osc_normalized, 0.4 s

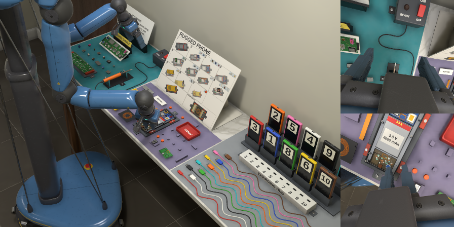R 390 -228 851, 13 35 -93, 89 -45 -5, 20. L 402 269 967, 34 6 -94, 45 -89 11, 94. Base. Camera 189 -1775 2235, 14 75 -65, 98 -18 0

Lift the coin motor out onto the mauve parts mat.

[-0.070, 0.141, -0.015, 0.144, -0.095, 0.399, 0.58, 0.000, 0.000, 0.000, 0.000, 0.000, 0.000, -1.00, 0.000, 0.000, 0.000]
